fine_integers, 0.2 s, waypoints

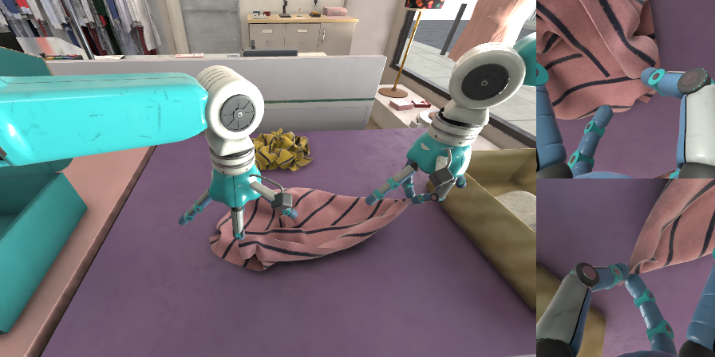R 444 -305 891, -1 1 -100, 99 15 -1, 0, tips 0 -5 122, 96 0 108, 0 8 122, -96 0 108. L 429 19 874, 0 1 -100, -100 0 0, 40, tips 0 27 123, 93 0 111, 0 -27 123, -95 0 109. Base. Head -5 40. Camera 161 -7 1194, 76 -7 -64, -9 -100 0
44430,-30498,89057,-20422,-23734,7,0,0,-489,12152,9649,0,10828,0,850,12177,-9625,0,10831,42868,1869,87403,-22190,22151,18,3991,0,2675,12276,9329,0,11115,0,-2656,12302,-9528,0,10945,0,0,0,-866,6981

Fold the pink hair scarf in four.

44419,-30506,89057,-20423,-23735,4,0,0,209,11728,9667,0,10863,0,-155,11662,-9652,0,10807,42309,1419,86463,-22175,22160,22,3247,0,2575,12276,9609,0,10840,0,-2356,12202,-9628,0,10845,0,1,-1,-890,6961
